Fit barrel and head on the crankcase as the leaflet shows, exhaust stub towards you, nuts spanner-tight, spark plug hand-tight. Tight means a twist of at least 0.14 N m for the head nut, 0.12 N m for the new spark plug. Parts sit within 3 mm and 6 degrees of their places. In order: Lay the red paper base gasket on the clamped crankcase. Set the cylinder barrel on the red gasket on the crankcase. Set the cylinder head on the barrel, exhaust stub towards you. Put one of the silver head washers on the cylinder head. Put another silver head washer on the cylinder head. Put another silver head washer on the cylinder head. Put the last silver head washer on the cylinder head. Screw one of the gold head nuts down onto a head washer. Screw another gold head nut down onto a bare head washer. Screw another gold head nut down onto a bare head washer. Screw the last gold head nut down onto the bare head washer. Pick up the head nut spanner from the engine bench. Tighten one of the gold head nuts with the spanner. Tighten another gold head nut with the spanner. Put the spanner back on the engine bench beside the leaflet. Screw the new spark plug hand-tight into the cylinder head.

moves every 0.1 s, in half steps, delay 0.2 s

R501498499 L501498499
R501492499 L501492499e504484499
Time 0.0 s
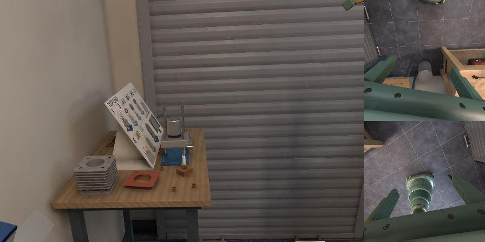C518 R631518440500600500531500595110e697466469 L605511384501600499469500405110e636477323

R503478500e504478496 L503478500e511458498
R503460500e507460493 L504460499e517440500
R504448499e507450490 L504448499e518434502
R503448497e505450490 L501446499e517440506
R500452500e505452490 L500450500e514446506
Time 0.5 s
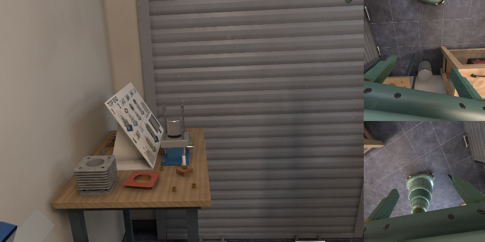C518 R632511440500600500530500595110e698462468 L605505384501600499469499405110e638469323

R499464501e502458493 L499464501e510456505
R499480501e500472497 L499482501e504474502
R499494499
hold
R500500500
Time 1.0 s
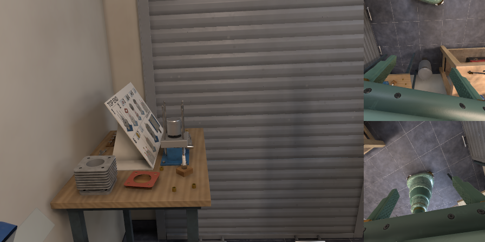C518 R631502440501600500531500595110e699450466 L605495384501600499469499405110e641456324

hold
hold
hold
hold
B502500500
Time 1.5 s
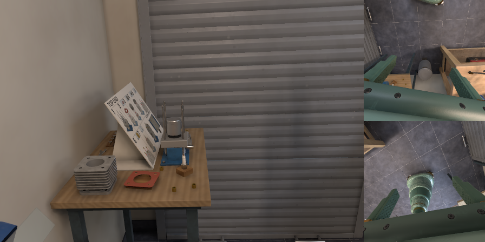C518 R631502440501600500531500595110e699450466 L605495384501600499469500405110e641456324

hold
B503499499
B504499499
B506499499
B506499499
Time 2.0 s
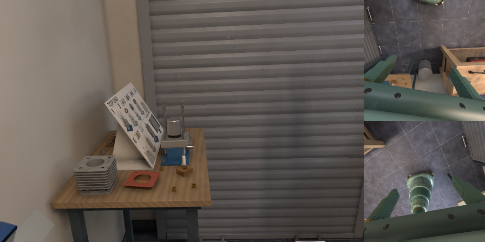C518 R630502440501600500531500595110e698450466 L604495384501600499469500405110e641456324

B506499499
B507499499
B508498498
B509498498
B510498498
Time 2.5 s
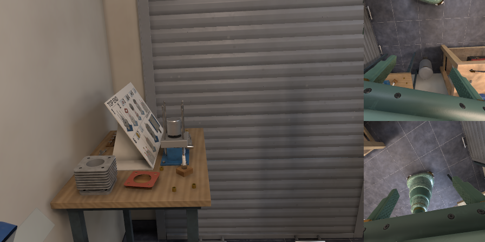C518 R628502442500600500531500595110e696450468 L601495387501600499468500405110e637456326

B511498499
B511498498
B512498498
B513498498
B514498498
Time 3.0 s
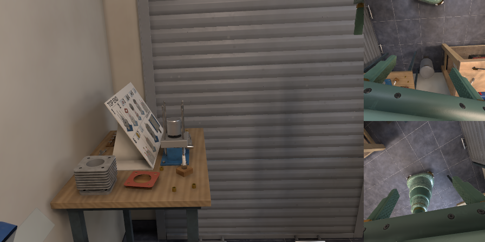C518 R623502446501600500532500595110e691450471 L596495391501600499468500405110e632456330

B514497497
B515497497
B515497497
B516497497
B517497497
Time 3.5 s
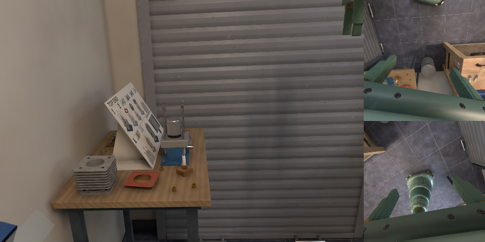C518 R617502451500600500533500595110e686450475 L590495396501600499467500406110e626456335

B518497497
B518497497
B519497497
B519497497
B520496497
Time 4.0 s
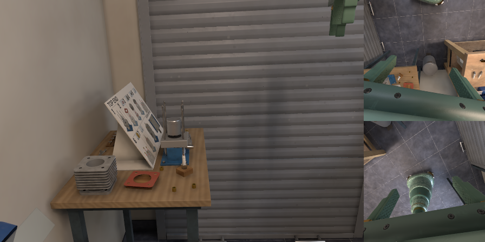C518 R610502457501600500534500594110e679450481 L582495402501600499466500406110e617456341

B521496496
L500500500 B521496496
B521496496
B522496496
B523496496
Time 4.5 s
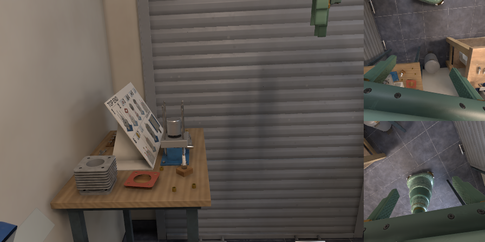C518 R601502465501600500535500594110e671450487 L572495410501600499465500407110e607456348

B523496496
B523496496
B524496496
B525495496
B525495496
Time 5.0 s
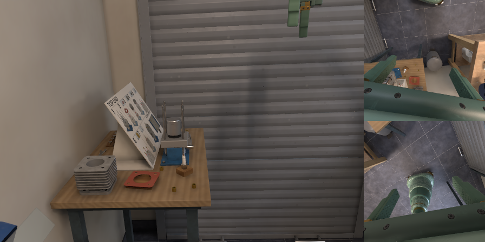C518 R592502473500600500536500593110e662450494 L562495419501600499463499407110e596456356

B525495496
B525496495
B525496495
B525495495
B526495496
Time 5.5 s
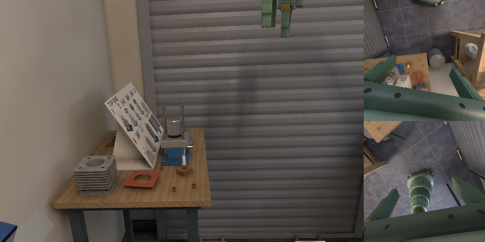C518 R582502482500600500538500593110e652450502 L551495428500600499462499408110e584456365

B526495496
B527495495
B527495495
B527495495
B526495496
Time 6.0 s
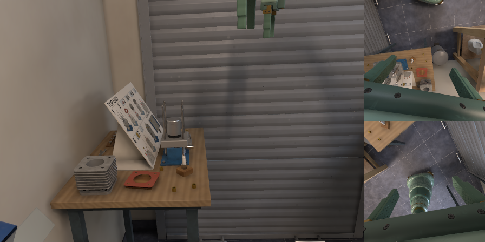C518 R572502492501600500540500592110e642450511 L540495439501600499460500408110e572456375

B527495496
B527495495
B527495495
B527495495
B527495495
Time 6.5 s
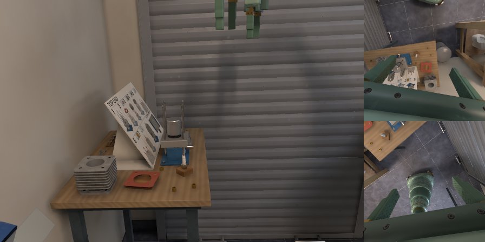C518 R561502502501600500541500591110e632450520 L528495450501600499458500409110e559456385

B527495495
B527495495
B526496496
B527495496
B527495495
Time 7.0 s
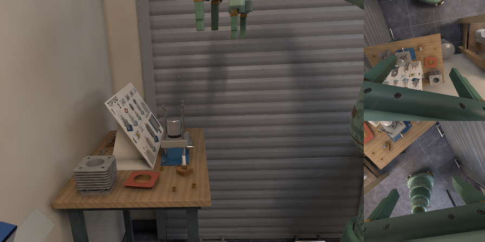C518 R551502513501600500543500590110e622450529 L517495461501600499457500410110e547456396

B526495495
B526495495
B526495496
B526496496
B526496495
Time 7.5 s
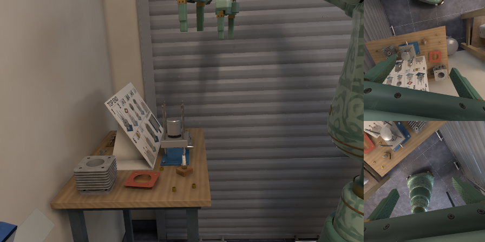C518 R541502523501600500544500590110e613450538 L506495472500600499455500411110e535456406

B526495495
B525495496
B524495496
B524496496
B524496496
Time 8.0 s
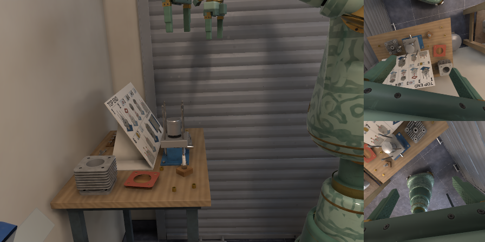C518 R531502534501600500546500589110e603450547 L496495483500600499454499411110e523456417

B524496496
B523496496
B522496496
B522496496
B521496496
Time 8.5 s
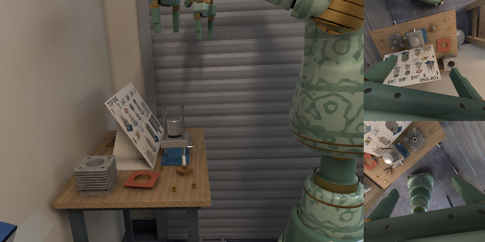C518 R523502543501600500547500588110e595450556 L486495493500600499452500412110e513456427

B521496496
B520496496
B520496497
B520496497
B519497497
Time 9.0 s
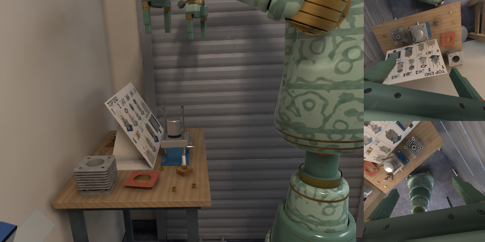C518 R515502552501600500549500587110e587450564 L479495502500600499451500413110e504456436

B519497496
B518497497
B517497497
B516497497
B516497497
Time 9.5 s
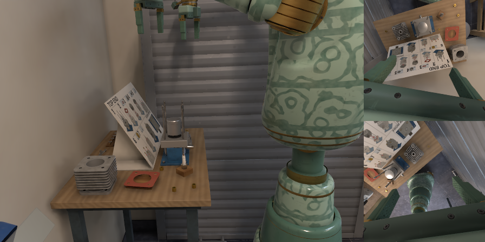C518 R509502560501600500550500587110e581450571 L471495511500600499450500413110e495456444

B515497498
B514497498
B513498497
B513498497
B512498498
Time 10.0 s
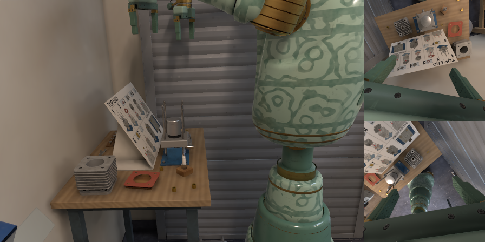C518 R504502566501600500550500586110e576450577 L466495517500600499449500414110e489456450

B512498498
B511498498
B510498498
B509498499
B508498499
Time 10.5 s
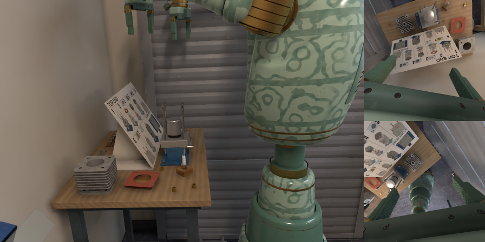C518 R500502571501600500551500586110e572450581 L461495523500600499448500414110e484456456

B507499499
B507499499
B506499499
B505499499
B504499499
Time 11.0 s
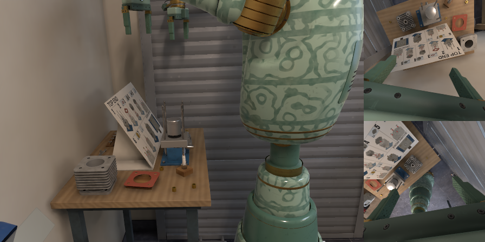C518 R497502574501600500552500586110e569450584 L458495526500600499448500415110e480456459

B504499499
hold
B502500500
hold
hold
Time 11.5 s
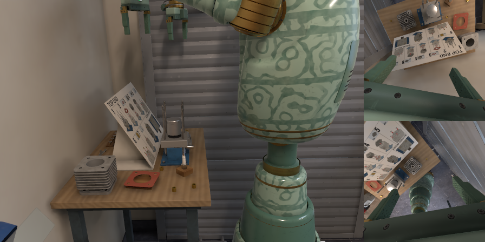C518 R496502576501600500552500586110e568450586 L457495528500600499448500415110e479456461

hold
hold
E508507
E531527
E564556
E597586
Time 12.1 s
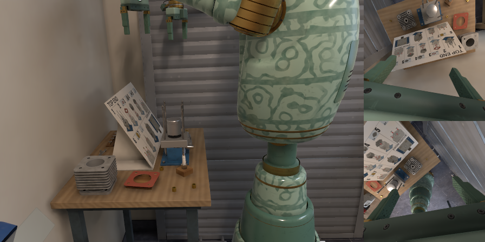C518 R496502576501600500552500586110e567450586 L457495528500600499448500415110e479456461

E620606
E628613
E618604
E593582
E557550
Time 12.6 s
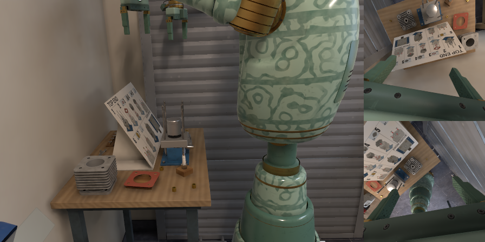C518 R496502576501600500552500586110e567450586 L457495528500600499448500415110e479456461

hold
hold
hold
hold
hold
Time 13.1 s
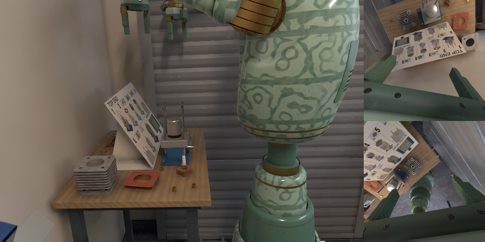C518 R496502576501600500552500586110e567450586 L457495528500600499448500415110e479456461

hold
L493518485497516496500
L485540470495534493500
L474562454490548489500
L468576442488560490500
L467586437486568490500
L469588434482572491500
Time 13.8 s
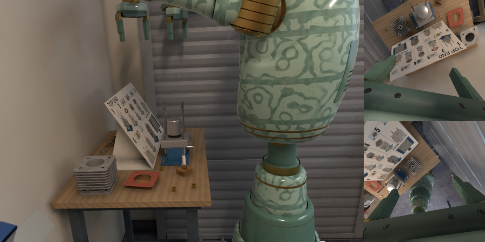C518 R496502576500600500552500586110e567450586 L454503522505600495430499428110e475462458

L477590433481574493500
L487592431479574495500
L498590429480574499500
L509590430478574502500
L519588432478572504500
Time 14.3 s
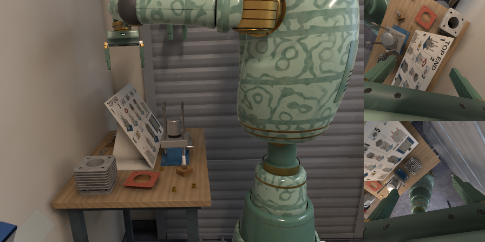C518 R496502576500600500552500586110e567450586 L447527504503597476401500487110e468479449

L524588435481572507500
L526590437481572509500
L526588437484570511500
L524586439484570513500
L525588441486572514500
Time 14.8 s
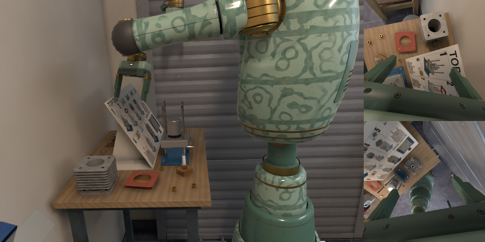C518 R496502576501600500552500586110e567450586 L451552486476591465416499554110e466499433

L525588443489570518500e538580411
L525586443491570520500
L523586445493572521500
L524586449495572521500
L525584453499568520500
